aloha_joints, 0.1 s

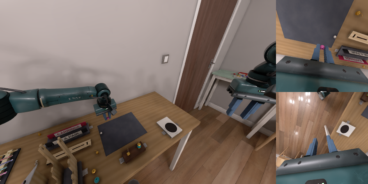R joints 95 79 -66 115 -76 115 -116, 350 -373 299, 0 0 -100, 42 91 0, 31. L joints 94 33 -104 91 -97 78 -92, 531 167 113, 15 9 -98, -49 87 0, 15. Torso joints 437. Base. Camera 119 -4 538, 86 -3 -52, -4 -100 0
[1.643, 0.583, -1.813, 1.580, -1.693, 1.357, -1.606, 0.13, 1.649, 1.373, -1.155, 2.003, -1.335, 2.002, -2.021, 0.28, 0.437, 0.000, 0.000, 0.000]

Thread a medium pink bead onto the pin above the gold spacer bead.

[1.638, 0.479, -1.795, 1.586, -1.691, 1.383, -1.500, 0.10, 1.650, 1.373, -1.155, 2.003, -1.335, 2.002, -2.022, 0.29, 0.437, 0.000, 0.000, 0.000]
